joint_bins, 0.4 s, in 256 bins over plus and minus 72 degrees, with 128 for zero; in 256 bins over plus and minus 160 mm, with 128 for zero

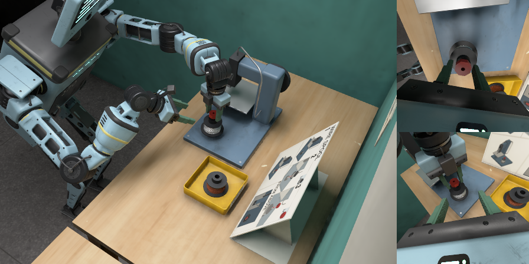R joints 92 18 -40 107 -132 80 16, 609 -12 185, 59 58 -56, 70 -72 0, 70. L joints 128 4 -82 41 -93 100 -78, 668 89 121, 0 1 -100, 91 -42 -1, 45. Torso joints 332. Base. Camera 1027 -905 1164, -26 62 -74, 90 43 4

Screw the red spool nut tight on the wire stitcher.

128 128 128 128 128 128 128 163 128 129 129 130 127 128 216 103 128 128 128 128
